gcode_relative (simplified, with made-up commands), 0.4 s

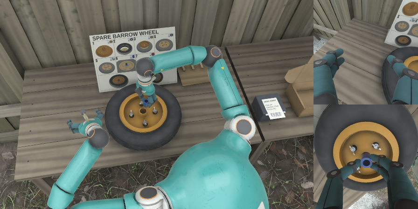R 476 -45 149, 0 0 -100, -98 -19 0, 18, tips 0 -18 145, 12 17 147, -12 17 147. L 544 229 199, 81 -11 -58, -14 -99 -1, 105, tips 0 62 145, 12 -60 147, -12 -60 147. Base. Camera -115 394 1246, 42 -36 -84, -64 -77 1

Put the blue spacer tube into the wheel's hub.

T1 G91 G1 X0.1 Y19.1 Z-5.2 A-0.3 B-0.3 C4.2 S3.3
